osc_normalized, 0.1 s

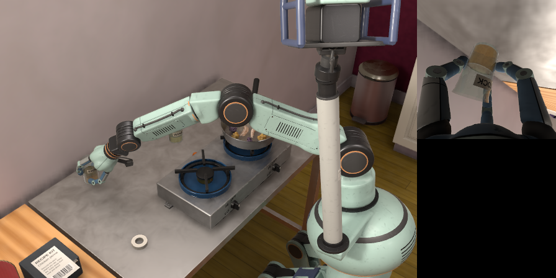R 661 463 47, 60 28 -75, -43 90 -1, 48, tips 0 -46 149, 21 14 148, -20 14 148. Base. Camera -436 1124 1137, 51 -60 -62, -77 -64 -1

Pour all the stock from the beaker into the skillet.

[-0.001, 0.000, 0.027, 0.000, 0.000, 0.000, 0.54, 0.000, 0.000, 0.000, 0.000, 0.000, 0.000, 0.000, 0.000, 0.000, 0.000, 0.000, 0.000]
